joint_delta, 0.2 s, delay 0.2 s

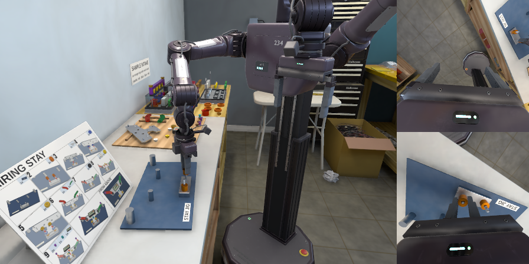R joints 87 15 -112 74 -68 3 -13, 526 -71 935, 0 0 -100, 29 96 0, 23. L joints -25 138 34 105 -77 40 134, 460 305 1247, 0 0 -100, 0 -100 0, 110. Torso joints 850. Base. Camera 1055 595 1441, -61 -69 -39, -74 67 -2

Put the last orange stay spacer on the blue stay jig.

R494490496478504505490477 L498502500497501501499500 B500500500
